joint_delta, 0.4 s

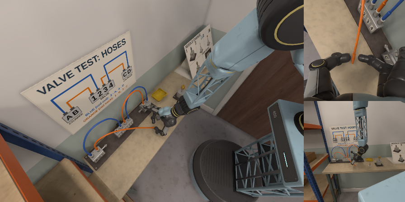R joints -11 49 -12 125 -34 -35 90, 710 60 65, 55 22 -80, 59 -78 19, 18, tips 0 -22 158, 30 124 157, 0 20 160, -30 125 157. Torso joints 618. Camera 624 401 831, 16 -55 -82, -96 -30 1

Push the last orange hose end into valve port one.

R517523507488505477505501t500500500i500500500m500500500r500500500
